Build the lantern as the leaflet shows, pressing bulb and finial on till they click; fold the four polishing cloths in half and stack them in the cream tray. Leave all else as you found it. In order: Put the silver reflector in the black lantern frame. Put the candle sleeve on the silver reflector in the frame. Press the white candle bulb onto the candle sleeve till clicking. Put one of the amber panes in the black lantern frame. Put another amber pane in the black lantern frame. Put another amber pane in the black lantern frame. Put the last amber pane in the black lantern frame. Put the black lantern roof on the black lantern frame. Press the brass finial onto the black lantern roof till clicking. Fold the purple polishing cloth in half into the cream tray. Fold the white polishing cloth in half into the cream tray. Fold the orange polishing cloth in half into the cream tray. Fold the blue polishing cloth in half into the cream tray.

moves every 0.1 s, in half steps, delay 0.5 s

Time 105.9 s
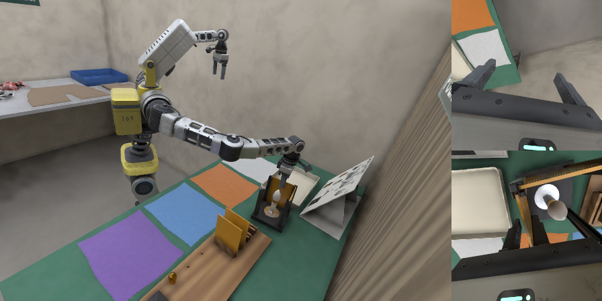C530 R588654455500600500452500413022e520599430 L500573592500600500459500591110e430536601

R438500435501506503500
R435502436501504503500
R435502436500504500500
R436502434500506500500
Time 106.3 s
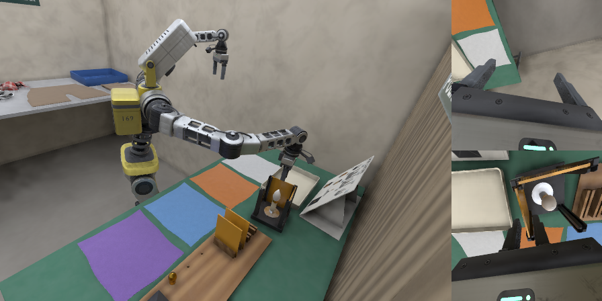C530 R585642452501600500451501413022e517595423 L500573592500600500459500591110e430536601

R436502434500506500500
R436504434499506502500
R435502436501506503500
R435502436502506501500
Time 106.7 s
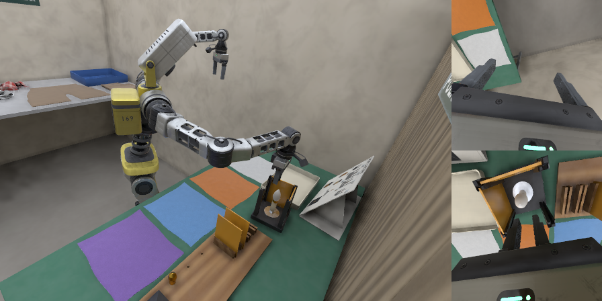C530 R572642439500600500448500415022e505595405 L500573592500600500459500591110e430536601

R435502433500506500500
R435502433
R436502434499504502500e426482472
R439506438502506501500e429488478
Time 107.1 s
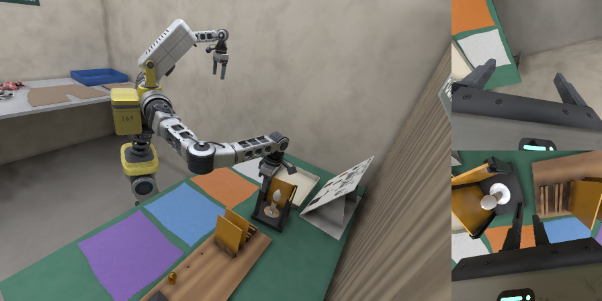C530 R557642424500600500444500417022e490591393 L500573592500600500459500591110e430536601

R451518449502506501500
R465530464
R482534483
R496534495
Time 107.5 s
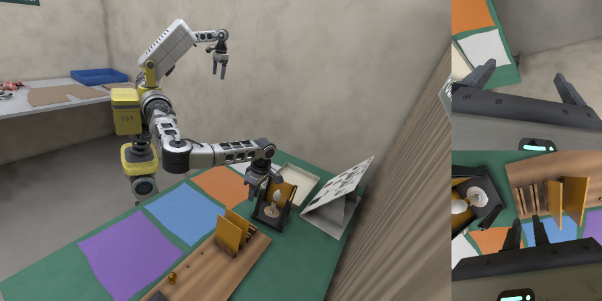C530 R543643410500600500441500419022e473586385 L500573592500600500459500591110e430536601

R500538500
R500542500
R502540501
R502536501
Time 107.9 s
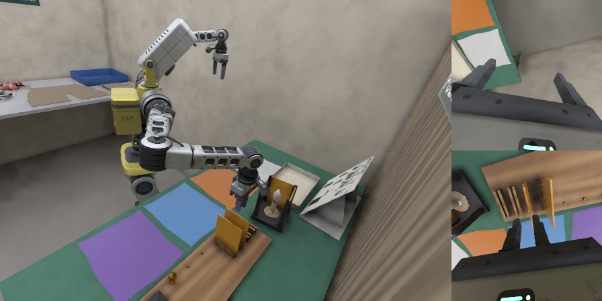C530 R533647400500600501438500421022e464584383 L500573592500600500459500591110e430536601

R500528500
R500520500
R500510500
hold
